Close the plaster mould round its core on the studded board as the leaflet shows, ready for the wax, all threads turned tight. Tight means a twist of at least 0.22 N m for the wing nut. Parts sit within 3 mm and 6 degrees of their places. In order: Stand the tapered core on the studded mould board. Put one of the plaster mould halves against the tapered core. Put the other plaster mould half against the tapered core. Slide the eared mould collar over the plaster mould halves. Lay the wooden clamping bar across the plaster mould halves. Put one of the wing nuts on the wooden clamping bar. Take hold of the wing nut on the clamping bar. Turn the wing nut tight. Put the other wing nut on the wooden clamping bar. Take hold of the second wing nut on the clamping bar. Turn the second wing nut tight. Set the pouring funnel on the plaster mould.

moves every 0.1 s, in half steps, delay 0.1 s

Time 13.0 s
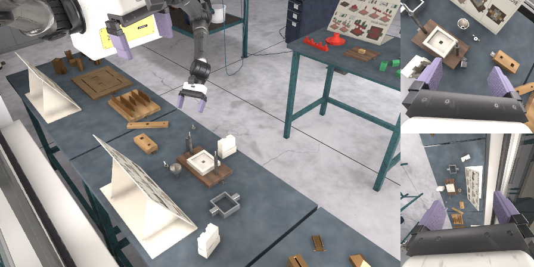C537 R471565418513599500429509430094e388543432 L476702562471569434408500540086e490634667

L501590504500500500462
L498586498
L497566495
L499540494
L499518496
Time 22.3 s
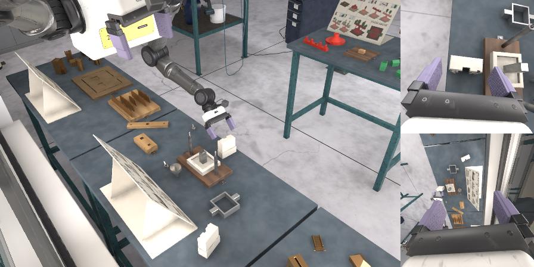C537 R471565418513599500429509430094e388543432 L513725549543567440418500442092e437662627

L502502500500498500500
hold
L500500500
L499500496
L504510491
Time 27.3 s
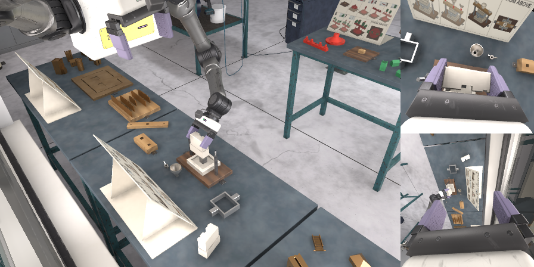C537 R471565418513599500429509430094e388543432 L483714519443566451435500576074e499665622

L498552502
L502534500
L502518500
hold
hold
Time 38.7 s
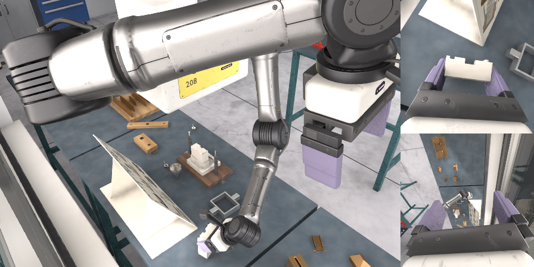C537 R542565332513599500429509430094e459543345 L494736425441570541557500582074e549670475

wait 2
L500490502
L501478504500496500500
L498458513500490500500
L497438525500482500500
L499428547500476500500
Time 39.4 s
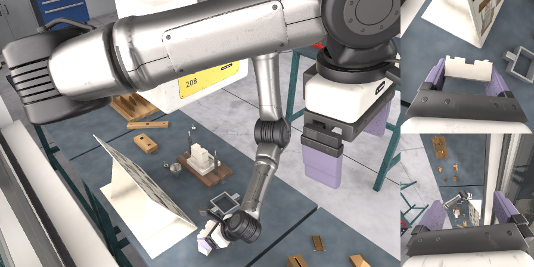C537 R542565332513599500429509430094e459543345 L494731426440570538554500584074e552671480

L499428566500470502500e537510605
L496434580500466502500
L495442589500466502500
L497450595500468502500
L497454596500466502500
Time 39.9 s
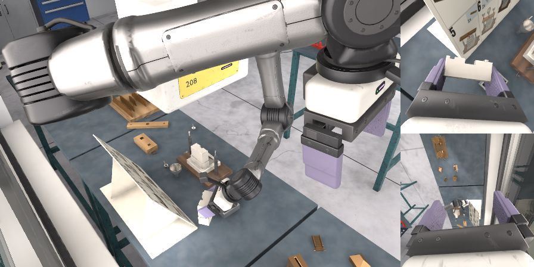C537 R542565332513599500429509430094e459543345 L493713445432570520528501596074e560673509

L497460598500466500500
L498464600500468500500
L500468600500468502500
L498470600500466502500
L498474602500468500500
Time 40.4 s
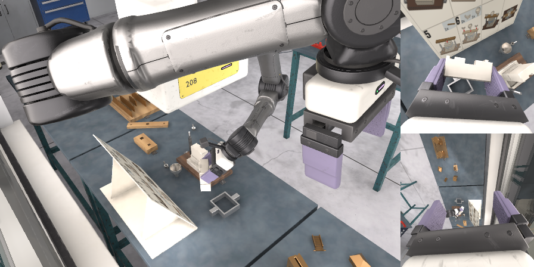C537 R542565332513599500429509430094e459543345 L492702472428570497497501600074e562663546

L498476602500468500500
L501480604500466500500
L501484606500466500500
L501490606500468500500
L500498602500468500500
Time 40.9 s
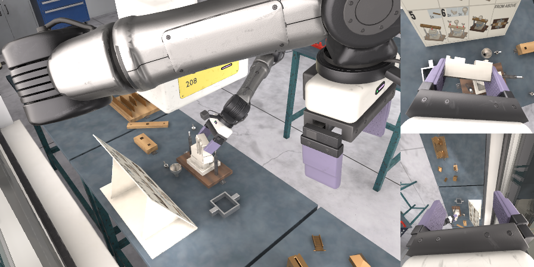C537 R542565332513599500429509430094e459543345 L492696500433570475465500594074e563636578

L499512598500468502500
L500526590500470500500
L501538567500476500500
L500540543500482500500
L502532518500490500500
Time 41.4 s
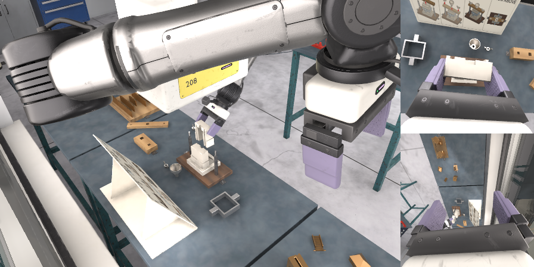C537 R542565332513599500429509430094e459543345 L492701525443570457440500580074e561616590

L500518508
L502508502
hold
hold
hold
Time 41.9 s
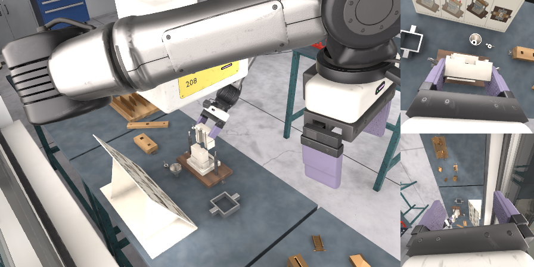C537 R542565332513599500429509430094e459543345 L492706527445570455436500577074e560617590

L500500500
L500504500
L500508502502498500500
L500510502
L500510500
L500510500
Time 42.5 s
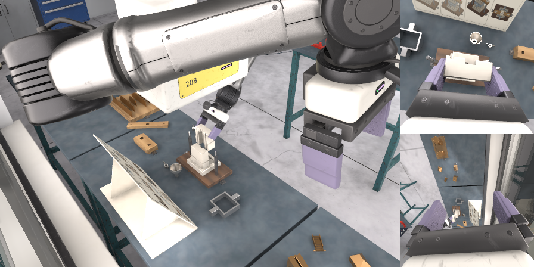C537 R542565332513599500429509430094e459543345 L492708528445570455436499577074e559618590

L500510500
L500510500
L500506500
hold
hold
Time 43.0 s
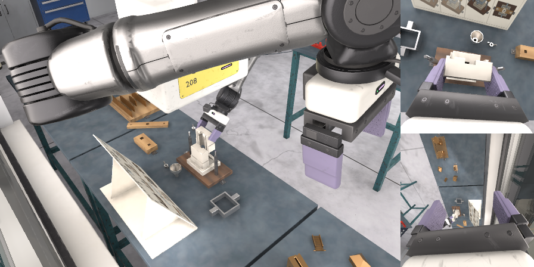C537 R542565332513599500429509430094e459543345 L492710527445570455436499577074e560620588

hold
L500506500
L500516500
L502528500
L502540500
L500546500
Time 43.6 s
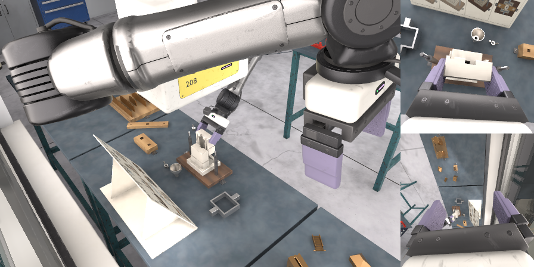C537 R542565332513599500429509430094e459543345 L492715528445570455436499577074e560623587

L500546500
L502542502
L502534500
L500524500
L500518500
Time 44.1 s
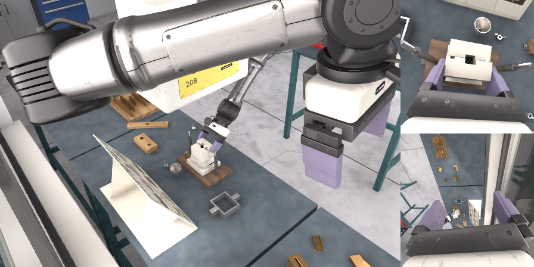C537 R542565332513599500429509430094e459543345 L492727527445570454436500577074e561632581

L500512502
L502506500
L500502502
L500502502500502500500
hold
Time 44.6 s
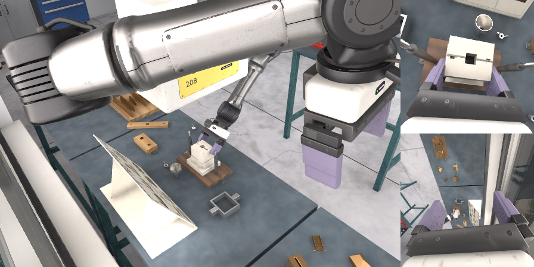C537 R542565332513599500429509430094e459543345 L492729527445570454436500577074e562634580

L500502502500500500500
hold
hold
L500500500
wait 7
L500500500500500500514
hold
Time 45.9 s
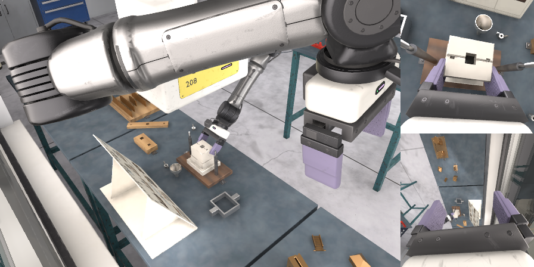C537 R542565332513599500429509430094e459543345 L492729527445570454436500577074e562634580

hold
hold
hold
hold
L505494503
L510484508
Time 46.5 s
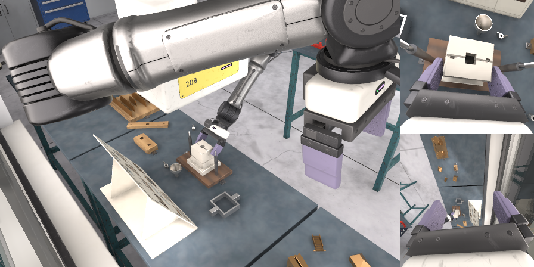C537 R542565332513599500429509430094e459543345 L492729527445570454436500577088e562634580

L517466515
L524446516500500500506
L528430509
L529420494
L530420467498502500500
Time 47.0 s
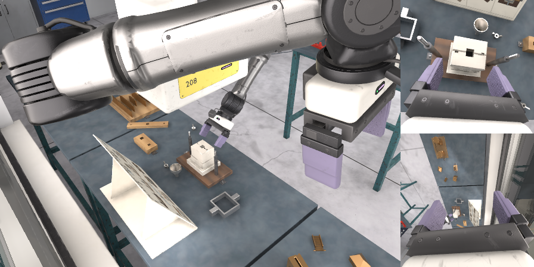C537 R542565332513599500429509430094e459543345 L498717530445570455436499577088e566624585

L531428443
L533446420
L530466408500502500500
L529488400e511546475
L528504396
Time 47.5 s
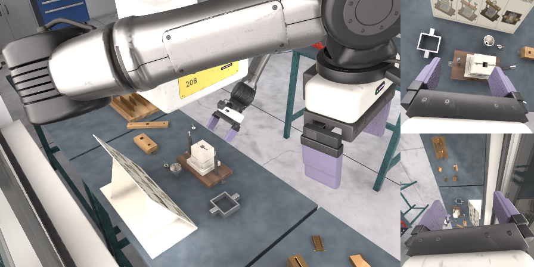C537 R542565332513599500429509430094e459543345 L507700514444570456438500578094e571617586

L525522399
L519538402
L516556409500502500500
L512566420
L509578433500502500500
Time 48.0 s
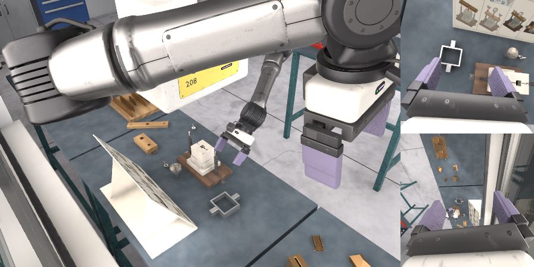C537 R542565332513599500429509430094e459543345 L513708487443570456438500579094e570638574

L503588444
L500590457e495556436
L494584471498502500500e497544444
L497562484e496530460
L496540493e495516476
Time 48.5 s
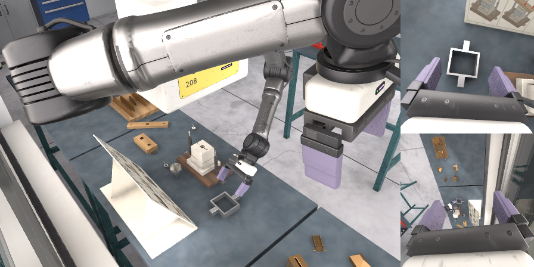C537 R542565332513599500429509430094e459543345 L513731473442569457440500580094e568655556

L500520498e498508490
Le500502498
hold
hold
L493512495
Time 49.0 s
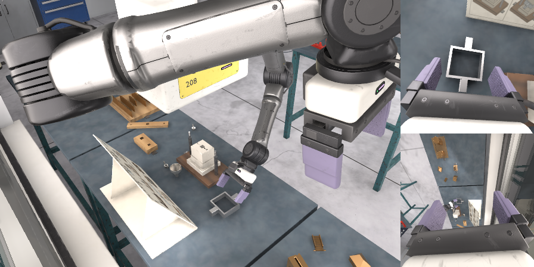C537 R542565332513599500429509430094e459543345 L513737472442569456440500580094e567657553

L484524489502500500500
L476536482
L474542481
L481534486
L488520492
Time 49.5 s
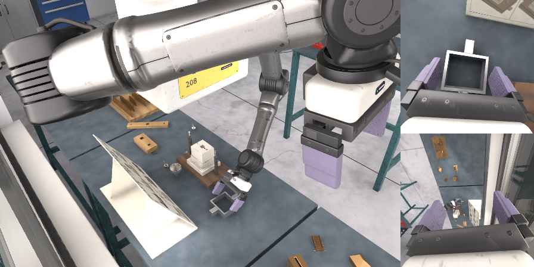C537 R542565332513599500429509430094e459543345 L508745468442569457440499580094e563662548

L496510499
hold
hold
L500498500500500500479
hold
hold
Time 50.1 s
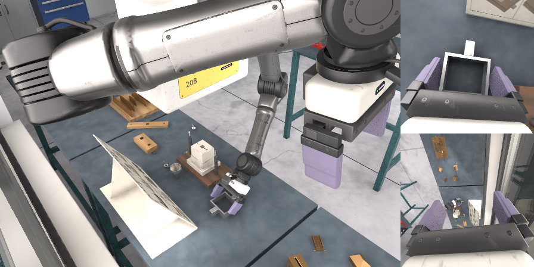C537 R542565332513599500429509430094e459543345 L507747468442569457440500580094e561663545

hold
hold
hold
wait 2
L500492500
L502478500
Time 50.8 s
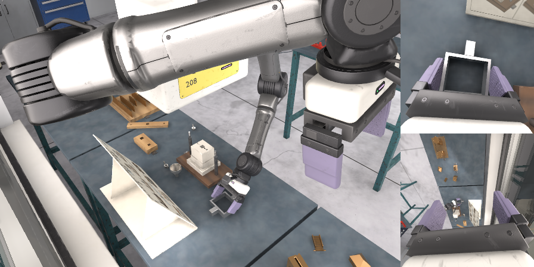C537 R542565332513599500429509430094e459543345 L507747468442569457440500580086e561663545

L500454500
L500432500
L500416500e498476541
L500406498e500474541
L500400498500498500500e500474539
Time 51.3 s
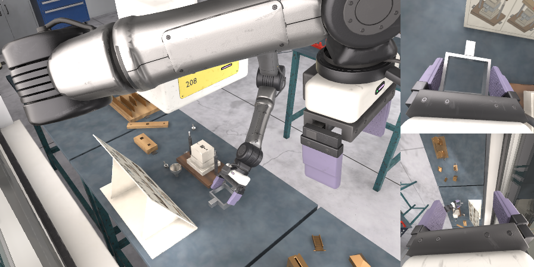C537 R542565332513599500429509430094e459543345 L507732468442570457440500580086e560659553

L498400498e499476535
L498408500
L498420498
L500442498
L500464500
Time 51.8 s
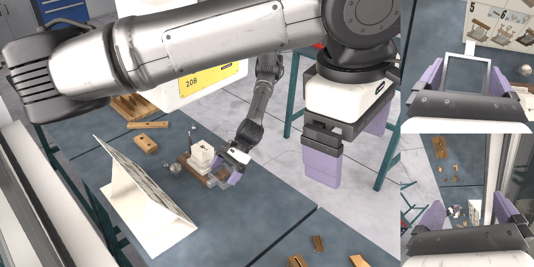C537 R542565332513599500429509430094e459543345 L507707468443570457439499580086e559653562

L500482500
hold
hold
hold
B499500500
B492500500
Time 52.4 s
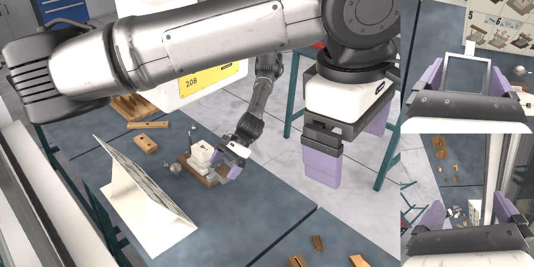C537 R542565332513599500429509430094e459543345 L507702468443570457440500580086e559652563

B480501500
B465501500
B453500500
B445500500
B441501500
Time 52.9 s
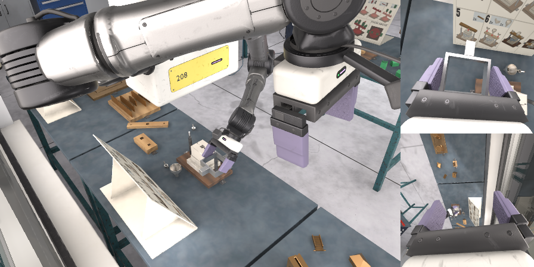C537 R534565342513599500429509430094e450542356 L498702478443570457440499580086e551652574

B441501500
B445500500
B453500499
B464501499
B478500500
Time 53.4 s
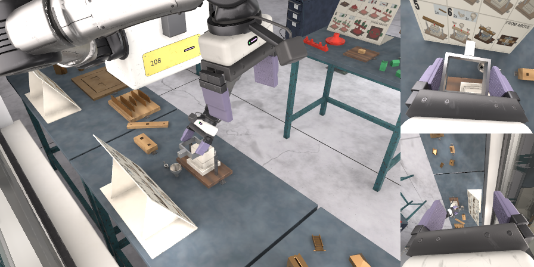C537 R514566366513599500429509430094e430543379 L478702502443570457440499580086e531652597

hold
hold
hold
hold
hold
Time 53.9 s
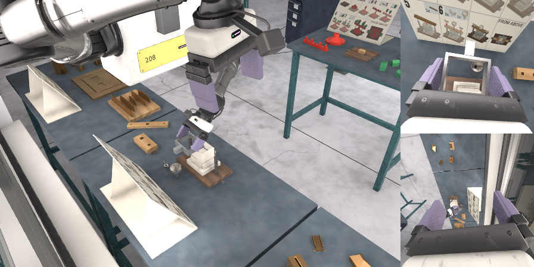C537 R511565370513599500429509430094e427543384 L476702506443570457440500580086e528652602

hold
L506502509
L514506520
L528514537500498500500
L537522552500496500500
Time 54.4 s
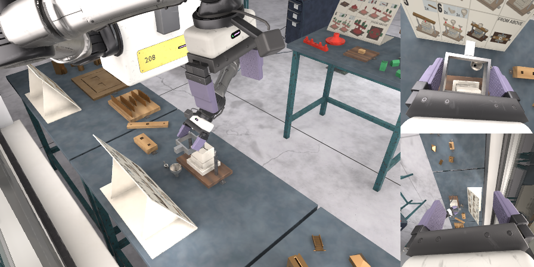C537 R510565370513599500429509430094e427543384 L477703508443570457440499580086e530651603

L540534559500496500500
L538544556500496500500
L528544539
L517538523500498498500
L508528511
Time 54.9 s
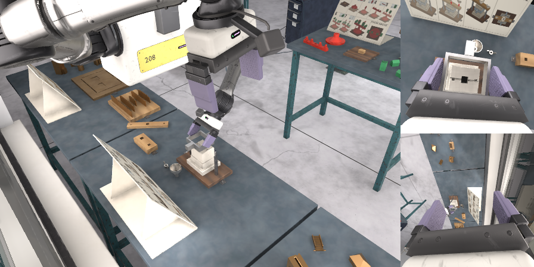C537 R511565370513599500429509430094e427543384 L486712522444570455437499578086e540641609

L501516504500500500500
hold
hold
hold
hold
L500502500500500502500
